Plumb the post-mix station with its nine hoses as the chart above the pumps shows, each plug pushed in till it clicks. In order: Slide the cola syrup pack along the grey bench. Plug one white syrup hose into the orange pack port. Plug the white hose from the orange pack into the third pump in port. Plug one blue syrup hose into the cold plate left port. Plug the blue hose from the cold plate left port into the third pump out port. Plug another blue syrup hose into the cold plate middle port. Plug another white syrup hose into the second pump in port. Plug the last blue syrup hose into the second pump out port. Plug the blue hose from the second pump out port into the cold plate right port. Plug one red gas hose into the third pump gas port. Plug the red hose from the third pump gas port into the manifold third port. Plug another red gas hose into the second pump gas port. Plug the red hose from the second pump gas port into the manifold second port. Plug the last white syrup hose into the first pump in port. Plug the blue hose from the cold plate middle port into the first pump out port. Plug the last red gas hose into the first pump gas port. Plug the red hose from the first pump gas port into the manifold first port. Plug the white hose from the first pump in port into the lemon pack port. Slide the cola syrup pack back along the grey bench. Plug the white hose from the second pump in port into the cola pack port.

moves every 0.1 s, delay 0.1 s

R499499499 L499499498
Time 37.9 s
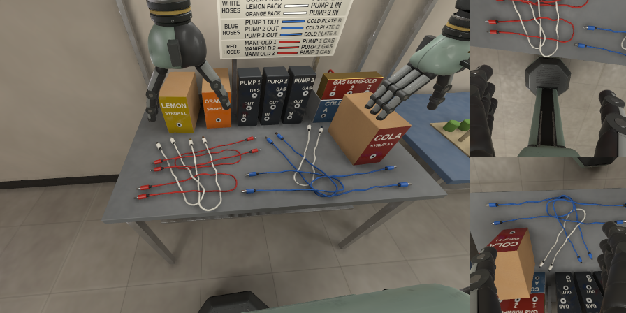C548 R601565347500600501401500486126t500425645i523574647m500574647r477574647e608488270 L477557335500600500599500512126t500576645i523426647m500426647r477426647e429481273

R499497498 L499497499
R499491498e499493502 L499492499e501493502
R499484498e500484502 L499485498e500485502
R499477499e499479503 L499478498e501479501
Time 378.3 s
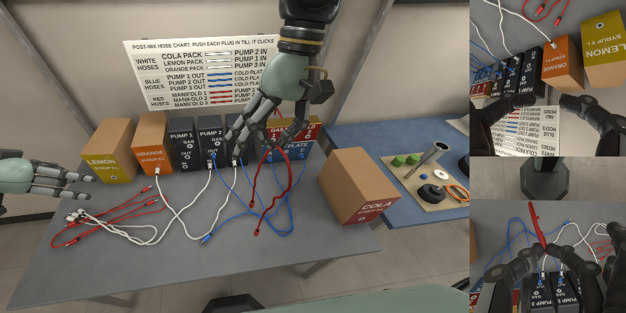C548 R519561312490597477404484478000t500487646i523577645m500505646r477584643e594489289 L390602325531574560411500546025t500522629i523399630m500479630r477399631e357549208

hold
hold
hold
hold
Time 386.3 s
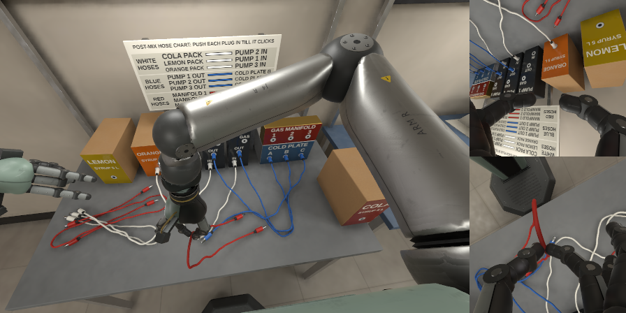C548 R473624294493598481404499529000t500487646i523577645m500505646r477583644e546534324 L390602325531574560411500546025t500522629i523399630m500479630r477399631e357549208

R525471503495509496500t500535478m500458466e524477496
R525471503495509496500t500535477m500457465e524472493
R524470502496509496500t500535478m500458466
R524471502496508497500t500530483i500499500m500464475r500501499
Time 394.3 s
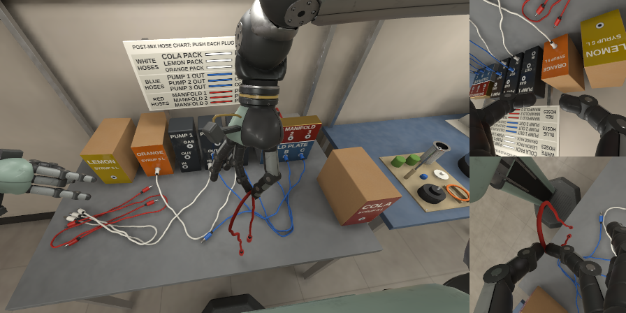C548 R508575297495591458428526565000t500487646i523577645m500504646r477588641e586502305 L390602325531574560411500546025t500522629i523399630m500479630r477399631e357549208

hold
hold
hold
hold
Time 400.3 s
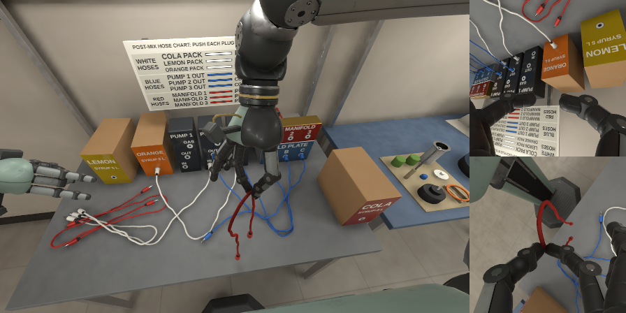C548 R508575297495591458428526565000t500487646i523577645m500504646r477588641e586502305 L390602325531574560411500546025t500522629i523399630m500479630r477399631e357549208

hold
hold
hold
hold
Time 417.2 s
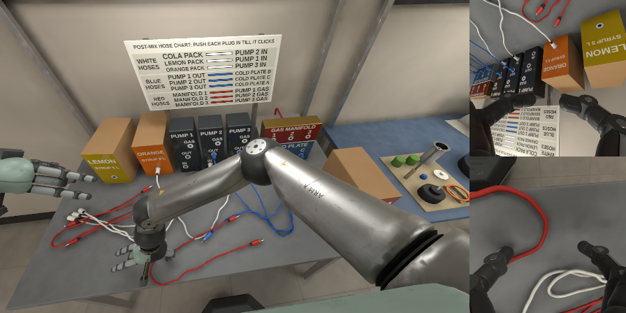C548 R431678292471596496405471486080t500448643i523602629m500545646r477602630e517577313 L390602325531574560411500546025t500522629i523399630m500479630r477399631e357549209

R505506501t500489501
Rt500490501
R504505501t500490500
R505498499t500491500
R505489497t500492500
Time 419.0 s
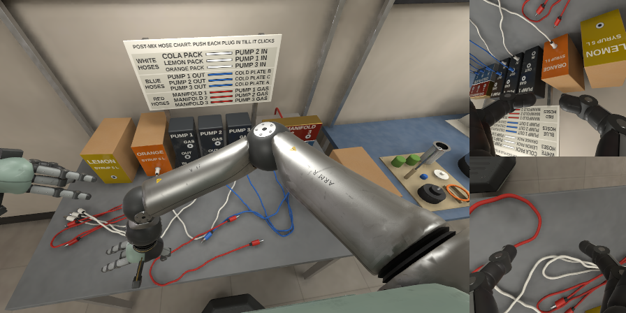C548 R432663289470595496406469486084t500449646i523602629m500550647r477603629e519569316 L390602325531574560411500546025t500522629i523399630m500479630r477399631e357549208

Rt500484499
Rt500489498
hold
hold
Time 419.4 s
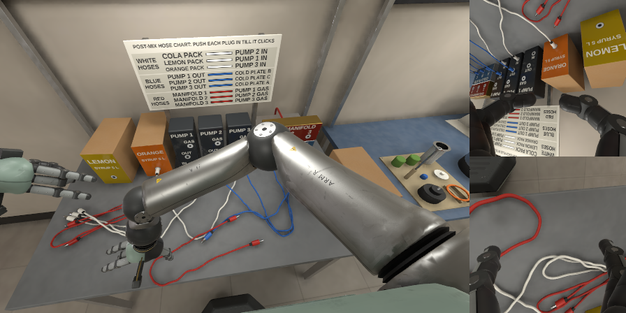C548 R432663289470595496406469486126t500428646i523602629m500573647r477603629e519569316 L390602325531574560411500546025t500522629i523399630m500479630r477399631e357549208

R503489499501497500500t500500499m500498500
R505479499501494500500t500504500m500495500
R507483503501488499500t500508500m500491500
R508494506502483499500t500510500m500490500
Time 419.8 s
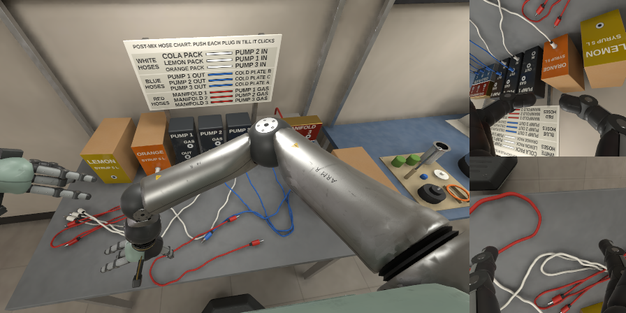C548 R433659289470595495406470482126t500427645i523602629m500571647r477603629e520566317 L390602325531574560411500546025t500522629i523399630m500479630r477399631e357549208

R509502508503482499500t500510500m500489500
R508505509503482499500t500508500m500490500
R508505507503481500500t500507500m500489500e500491501
R509505506503481500500t500506499m500489500
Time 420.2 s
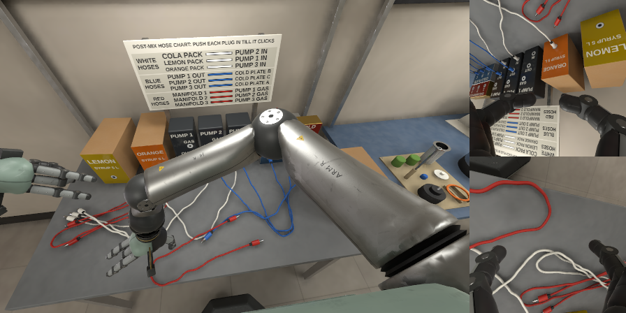C548 R436659292473596491414472457103t500438646i523602629m500558647r477603629e521562318 L390602325531574560411500546025t500522629i523399630m500479630r477399631e357549208

R509502505504481500500t500506499m500489499
R509501504504481501500t500507499m500489495
R508499504504482501500t500508500m500488491
R508499504504482501500t500509500m500489487
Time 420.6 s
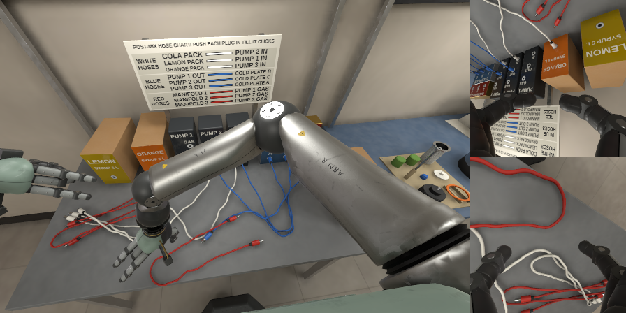C548 R439660295475596489430475433082t500445645i523602629m500545645r477603629e522559319 L390602325531574560411500546025t500522629i523399630m500479630r477399631e357549208

R508499502504481502500t500509498m500490488
R508499502504481502500t500509494m500490492
R508500502504481502500t500509492m500490497
R508501503503481502500t500509489m500493499e501490499
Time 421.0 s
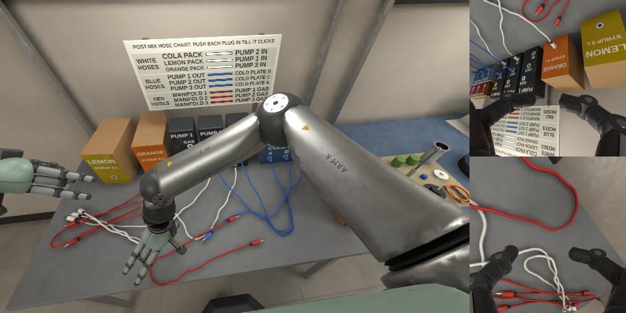C548 R443660296476596489453478415058t500455644i523602629m500530631r477603629e524555320 L390602325531574560411500546025t500522629i523399630m500479630r477399631e357549208

R508501504503482502500t500510488m500495500
R507502503503482503500t500510491m500495500
R508503504503481503500t500508495
R509503504502481503500t500507499
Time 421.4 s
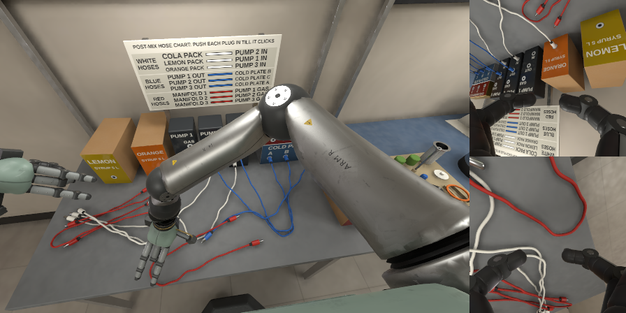C548 R445661298476596487479482404038t500467630i523602629m500523631r477603629e525551320 L390602325531574560411500546025t500522629i523399630m500479630r477399631e357549208

R509502504502482503500t500506500m500499500
R508502504502482504500
R508501505501481504500t500505499i500498502m500494497r500498502
R509500505501481504500t500501500i500501500m500501500r500501500
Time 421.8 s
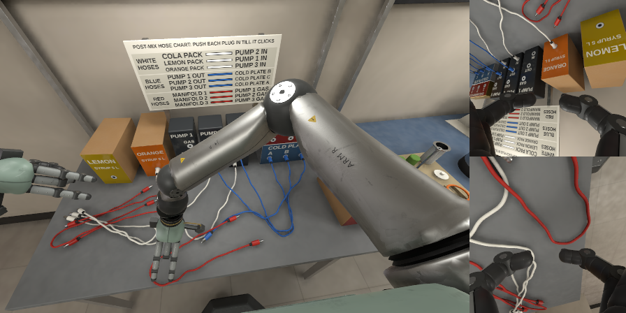C548 R448663300476596484508485401029t500474629i523602629m500520631r477603629e527550321 L390602325531574560411500546025t500522629i523399630m500479630r477399631e357549208

R510501505501481504500t500503500m500501500e508502503
R509503504501481504500e507505503
R507509503500482504500e502507502
R505516502500484503500t500501500e499516500
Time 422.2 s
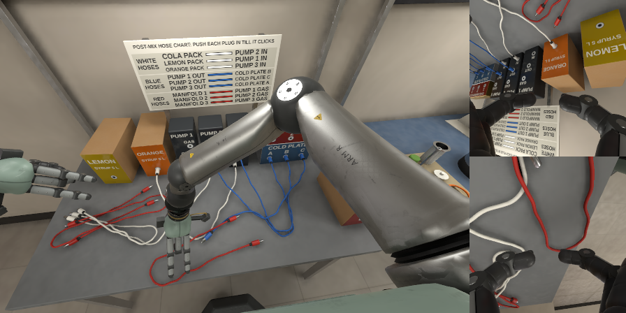C548 R452664302476594478536488408026t500477629i523602630m500520630r477602630e530550322 L390603325531574560411500546025t500522629i523399630m500479630r477399631e357549208

R501521499500489502500e499526499
R499521497500494502500e498527499
R499514498500498501500e497516498
Re497507499
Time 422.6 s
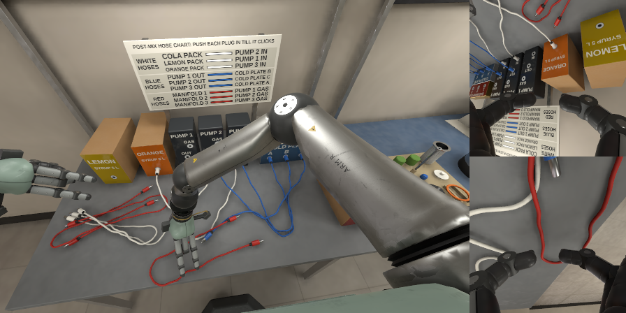C548 R452672302476593474553489416025t500478629i523602630m500520630r477602630e530558322 L390602325531574559411500546025t500522629i523399630m500479630r477399631e357549208

hold
hold
R496509498500497500500t500502500i500501499m500499500r500501499e492513496
R491519497500495500500t500501500m500500501e488524492
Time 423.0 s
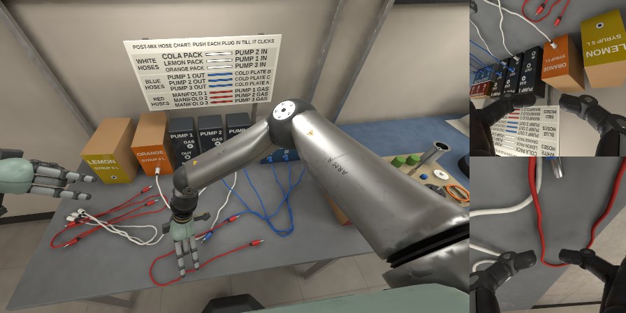C548 R452673302476593474553490416025t500478629i523602630m500520630r477602630e530560322 L390602325531574560411500546025t500522629i523399630m500479630r477399631e357549208

R492522496500495500500t500505498i500499500m500491497r500499500e489527491
R495519497t500501500i500501499m500499500r500501499e493525492
R498516498t500501499i500502498m500498499e496521494
R501512498501499500500t500508496i500501499m500488494r500501499e498515495
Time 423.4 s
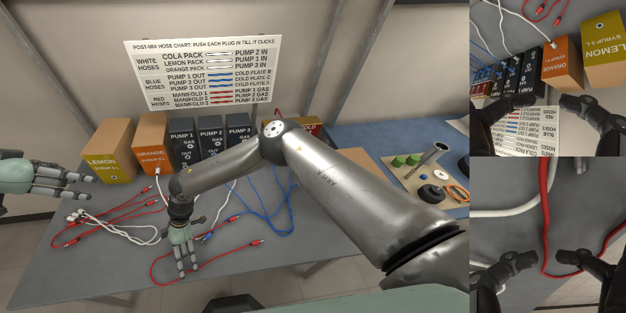C548 R449682301478593472558489419018t500480628i523599632m500516629r477599632e527571319 L390603325531574560411500546025t500522629i523399630m500479630r477399631e357549208

Rt500500501i500503497m500500501r500503497
R502503499t500501500m500497500
Rt500498502i500502498m500506504
Rt500497503i500503497
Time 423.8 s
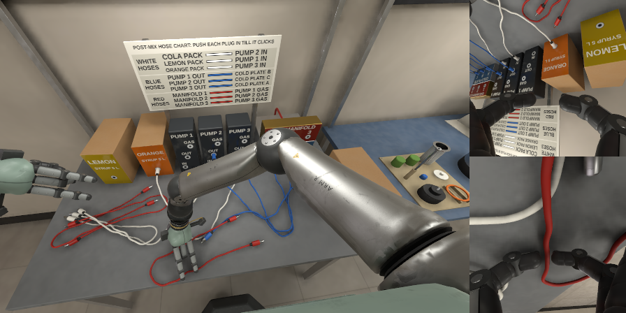C548 R449685301479594472558489420011t500484627i523601631m500513629r477599632e526574318 L390603325531574560411500546025t500522629i523399630m500479630r477399631e357549208

Rt500499503i500502498m500500502
Rt500502503m500496501
R502502499500500501500t500503502m500495500
Rt500503502m500495500
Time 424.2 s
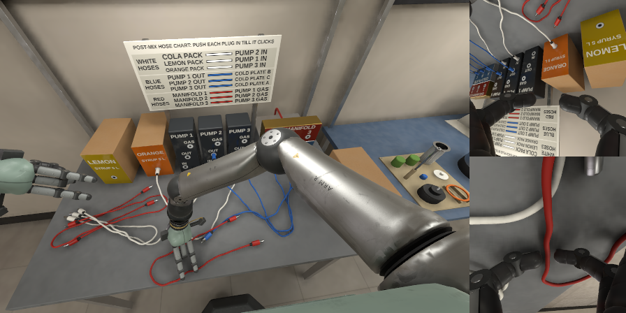C548 R448685301479594472558489420012t500485627i523601630m500514631r477599632e525574318 L390603325531574560411500546025t500522629i523399630m500479630r477399631e357549208

Rt500503502m500494500
Rm500495500
Rt500502502m500495500
Rt500503501m500494499
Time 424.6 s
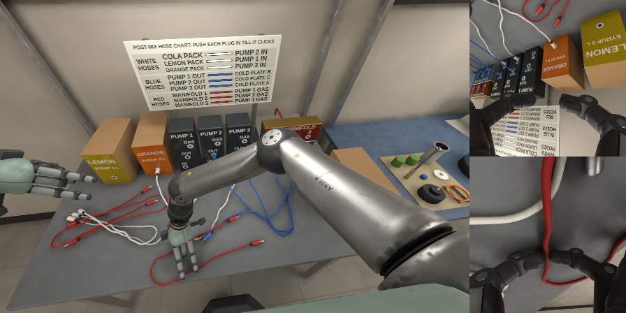C548 R448685301479594472558489420003t500489628i523601630m500508631r477599632e526574318 L390603325531574560411500546025t500522629i523399630m500479630r477399631e357549208

Rm500494499
Rt500499500m500497498
Rt500502499i500499501m500493496r500501499
Ri500496504r500498502
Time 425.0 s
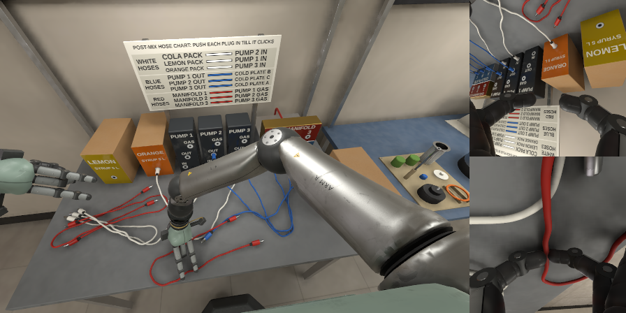C548 R448685301479594472558489420001t500489628i523601631m500508632r477599632e526574318 L390603325531574560411500546025t500522629i523399630m500479630r477399631e357549208

Ri500494505r500496503
Ri500492506r500495503
Rr500496503
Ri500493505r500494504
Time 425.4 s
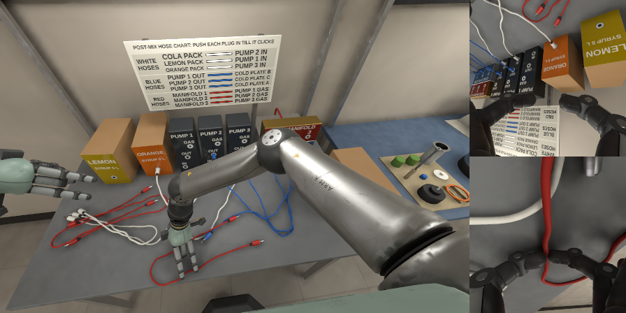C548 R449685301479593472558489420001t500489628i523600631m500507631r477593636e526574318 L390603325531574560411500546025t500522629i523399630m500479630r477399631e357549208

Rr500493504
Rr500495503
Rr500496503
Rr500495503
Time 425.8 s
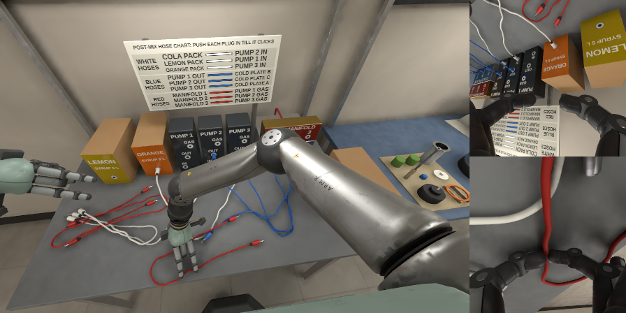C548 R449685301479594471558489420001t500489628i523599632m500507631r477587640e526574318 L390603325531574560411500546025t500522629i523399630m500479630r477399631e357549208

Rr500497502
Rr500500499
Rr500500499
Rr500499500
Rr500498501
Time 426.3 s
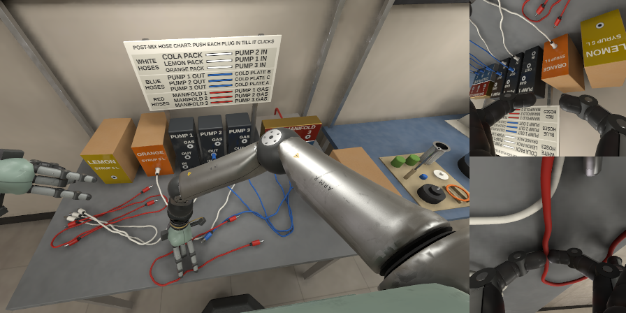C548 R449685301479594471558489420001t500489628i523599632m500507631r477584642e526574318 L390603325531574560411500546025t500522629i523399630m500479630r477399631e357549208

Rr500498501
hold
R501502499t500504498m500490494r500501500
R501499499t500510494m500481486r500503498
R501496499t500517489m500472476r500502499
R501493500t500519486i500494505m500469471r500498501
R501491500t500519486i500494505r500496502
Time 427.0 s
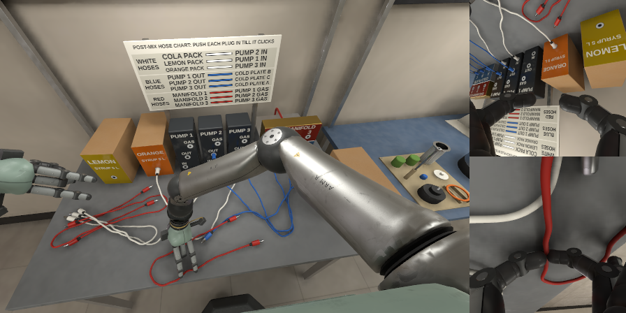C548 R449684301479594471559489420000t500490628i523596634m500507631r477585642e526574318 L390603325531574560411500546025t500522629i523399630m500479630r477399631e357549208

R501493500t500517488i500493504m500472476r500493503
R501497499t500514491i500493504m500476482r500493503
Rt500511493i500493504m500481486r500493503
Rt500510495i500493504m500482488r500496502
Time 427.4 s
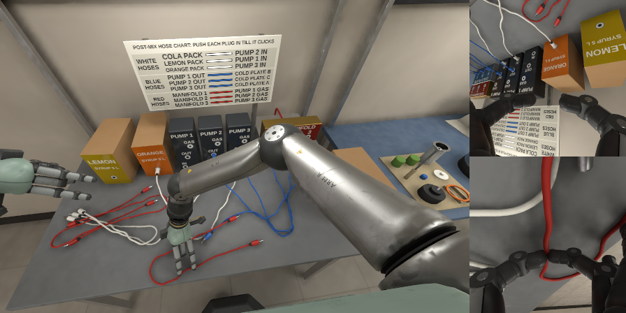C548 R449682301478594472559489420000t500490628i523588639m500507632r477578645e527572319 L390603325531574560411500546025t500522629i523399630m500479630r477399631e357549208

Rt500510494i500493504r500499501
Ri500493504r500501500
Rt500511493i500493504m500480485r500502499
Rt500513491i500493504m500477482
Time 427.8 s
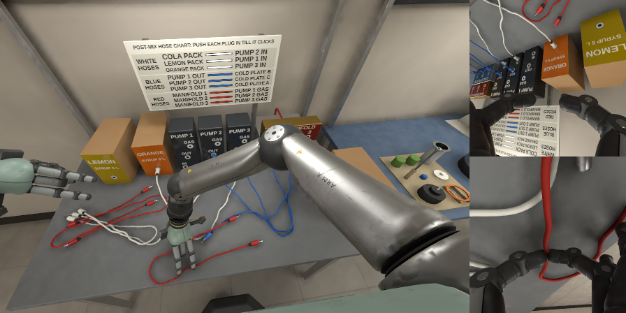C548 R449682301479593472559489420000t500490629i523585641m500507632r477576646e527572319 L390603325531574560411500546025t500522629i523399630m500479630r477399631e357549208

Rt500515489i500494503m500475479
Rt500517488m500472476
Rt500519486m500470473r500501500
Rt500521484m500468469
R500495500i500494503
R500485500501501501500
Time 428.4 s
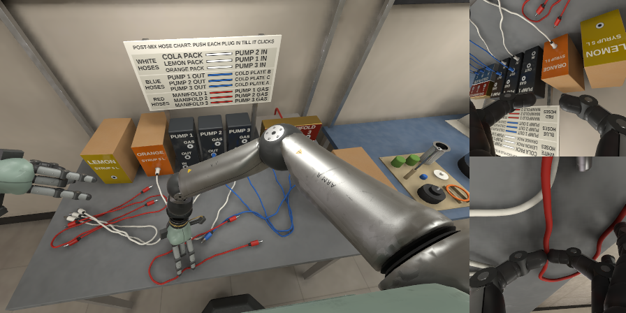C548 R449682301479594471558489420000t500490629i523584642m500507632r477578645e527572319 L390603325531574560411500546025t500522629i523399630m500479630r477399631e357549208

R499477499500502501500t500519485i500495502m500469472r500499500
R498474499500503500500t500516488i500495502m500473477r500497501
R498480498t500513491i500494503m500477483r500495502
R499490498500501500500t500510493i500496502m500481487
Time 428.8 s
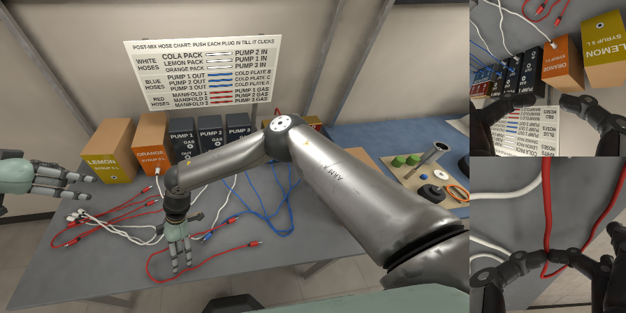C548 R447673301478594473556489418000t500490629i523577645m500507632r477576646e529568321 L390603325531574560411500546025t500522629i523399630m500479630r477399631e357549208

Ri500499500r500499500
Ri500502499r500502499
hold
Ri500503499r500503499
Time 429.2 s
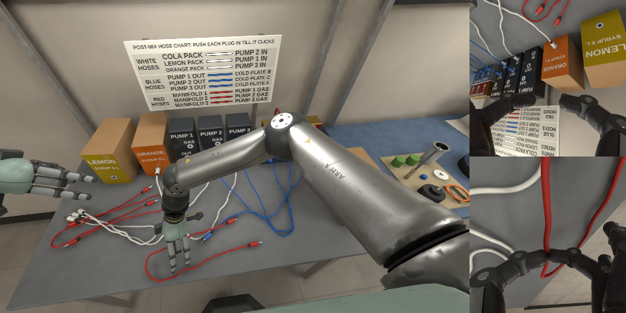C548 R447672301478593472556489418000t500490629i523575646m500507632r477575646e529566321 L390603325531574560411500546025t500522629i523399630m500479630r477399631e357549208

R503499500 B500501500
R505499500 B500503500
R506499500 B500505500
R506499500 B500506500
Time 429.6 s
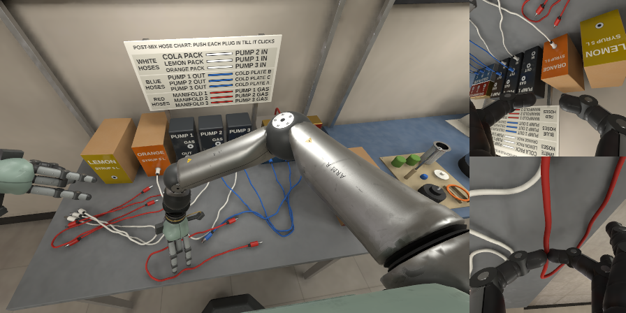C548 R448672301477593472556489418000t500490629i523577646m500507632r477577646e529566321 L390603325531574560411500546025t500522629i523399630m500479630r477399631e357549208

R508500500 B500507500
R510500500 B500509501
R512499501 B500510501
R513499502 B500511500
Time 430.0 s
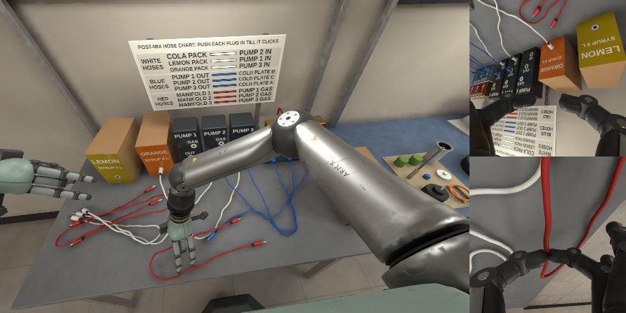C548 R452672302477593472556489418000t500490629i523577646m500507632r477577645e533566322 L390603325531574560411500546025t500522629i523399630m500479630r477399631e358549208

R514499501t500511493 B500513500
R515499501 B500514501
R515499501 B500514501
R516499502 B500515501
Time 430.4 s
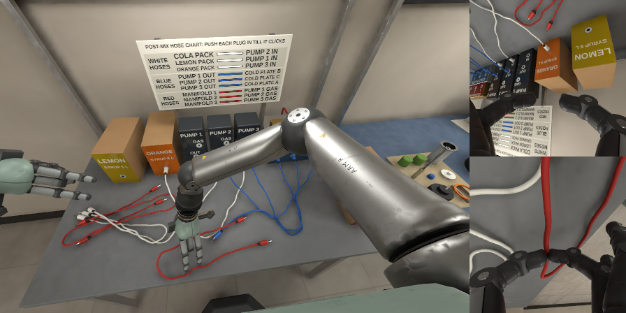C548 R457672302477593473556489418000t500490629i523577646m500507632r477577645e538566324 L390603325531574560411500546025t500522629i523399630m500479630r477399631e358549208

R517499501 B500516501
R518500502 B500516501
R518500501 B500516500
R519499502500501500500e514494503 B500517500
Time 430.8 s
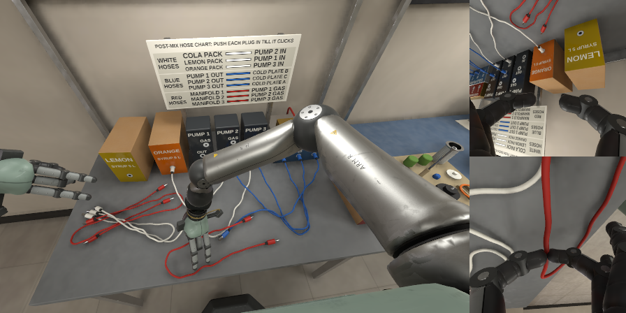C548 R464672304477594473556489418000t500490629i523577646m500507632r477577645e545565325 L390603325531574560411500546025t500522629i523399630m500479630r477399631e358549208

R518499502e511495503 B500517501
R517499501 B500517501
R517499501 B500516501
R517499501 B500516501
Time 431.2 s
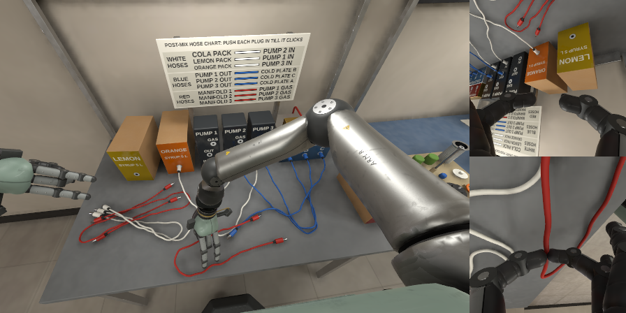C548 R472671304477593473555489417000t500490629i523577646m500507632r477577645e551563327 L390602325531574560411500546025t500522629i523399630m500479630r477399631e358549208

R518499501 B500515501
R517499501 B500515500
R515500501 B500514500
R514500501 B500513501
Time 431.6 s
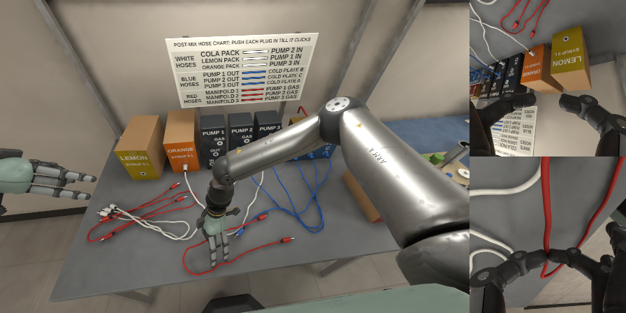C548 R479671305477593473555489417000t500490629i523577646m500507632r477577645e557562327 L390602325531574560411500546025t500522629i523399630m500479630r477399631e358549208

R513499501 B500512501
R513499501 B500511500
R511499501 B500510500
R509499500 B500508501
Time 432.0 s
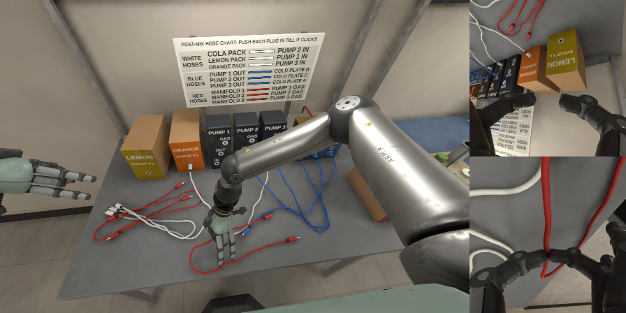C548 R484671306477593473555489417000t500490629i523577646m500507632r477577645e562561327 L390602325531574560411500546025t500522629i523399630m500479630r477399631e358549208

R508499500 B500507501
R506500500 B500506500
R505500500 B500504500
R503499500 B500502500
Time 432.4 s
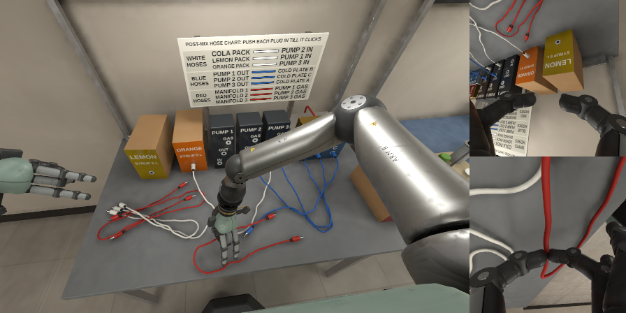C548 R486671306477594473555489417000t500490629i523577646m500507632r477577645e565561327 L390602325531574560411500546025t500522629i523399630m500479630r477399631e357549208

hold
R502499499
hold
hold
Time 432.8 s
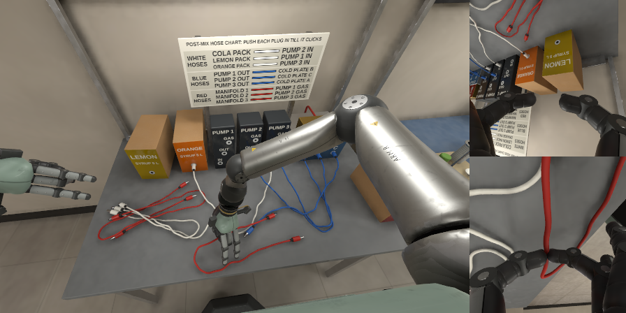C548 R487671306477593473555489417000t500490629i523577646m500507632r477577645e565561327 L390602325531574560411500546025t500522629i523399630m500479630r477399631e357549208

hold
R497489499500502500500
R493479498499505500500
R486472497499507499500
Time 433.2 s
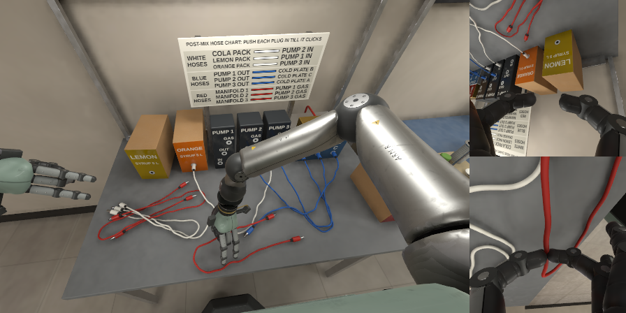C548 R485668306477593473553489416000t500490629i523577646m500507632r477577645e565560327 L390602325531574560411500546025t500522629i523399630m500479630r477399631e357549208

R480472496499508499500
R471480495499508499500
R465491493499508500500
R462496492499508500500
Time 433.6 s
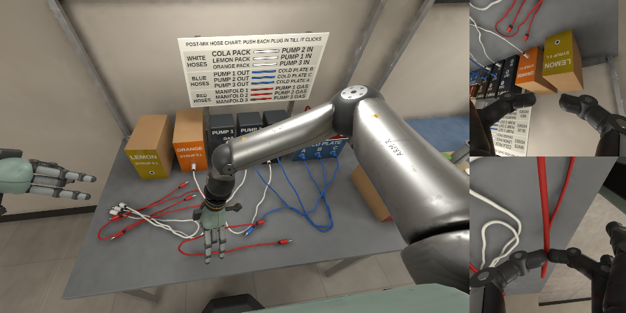C548 R475659305475593474543487411000t500490629i523577646m500507632r477577645e561556328 L390602325531574560411500546025t500522629i523399630m500479630r477399631e357549208

R461497493499508500500e465505498
R462501493499508500500
R464505493499508500500
R467514493499508500500
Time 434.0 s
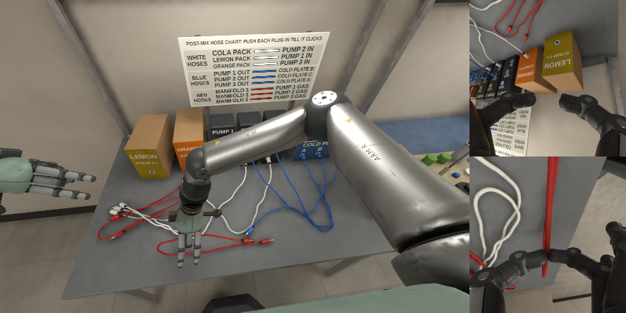C548 R458658302472593475531485406000t500490629i523577646m500507632r477577645e547558326 L390602325531574559411500546025t500522629i523399630m500479630r477399631e357549208

R471523494499508500500
R474528494499508500500t500512492m500480485
R476529494499508500500t500514491m500477482r500501500
R477529494500508500500t500516489m500474479
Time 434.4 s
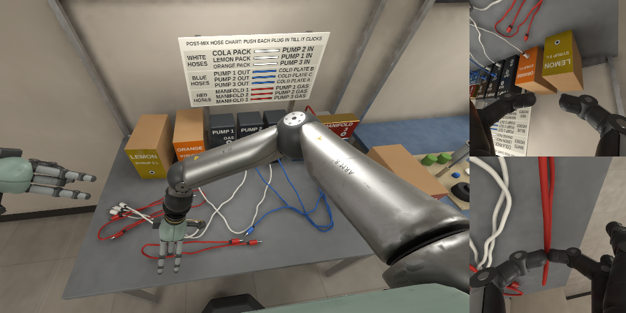C548 R445669300470593477520482404000t500490629i523577646m500507632r477577645e535567323 L390602325531574560411500546025t500522629i523399630m500479630r477399631e357549208

R478529495500507501500t500518487m500472475
R484527496500505501500t500519485m500469472
R492522497500503500500t500521483m500467468
R497511498
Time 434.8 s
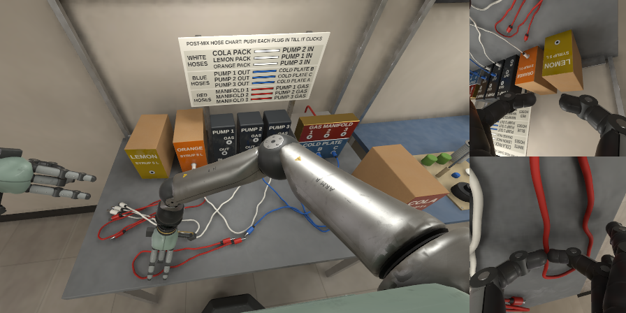C548 R437681298468592478511481402000t500490629i523577646m500506632r477578645e526578317 L390602325531574560411500546025t500522629i523399630m500479630r477399631e357549208

R500503499t500519486i500499500m500470474r500499500
Rt500516488i500495502m500474479r500497501
Rt500512491m500479484
Rt500514490i500497501m500477482
